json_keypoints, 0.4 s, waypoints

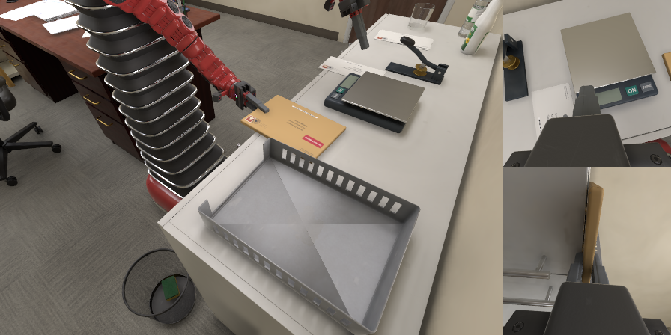R 469 -7 857, 96 -30 0, 0 0 100, 12. L 624 300 987, 58 -10 -81, -17 -99 0, 0. Camera 831 -538 1335, -41 52 -75, 80 60 -2
{"right": {"points": [354.5, 28.2, 857.4, 469.1, -7.3, 841.4, 469.1, -7.3, 873.1]}, "left": {"points": [554.2, 312.2, 1084.3, 622.0, 290.1, 987.2, 625.5, 309.8, 987.2]}}

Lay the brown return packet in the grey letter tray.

{"right": {"points": [424.4, 13.0, 957.7, 539.0, -22.5, 947.8, 539.0, -22.5, 968.3]}, "left": {"points": [553.9, 312.3, 1084.4, 621.7, 290.2, 987.4, 625.2, 309.9, 987.3]}}
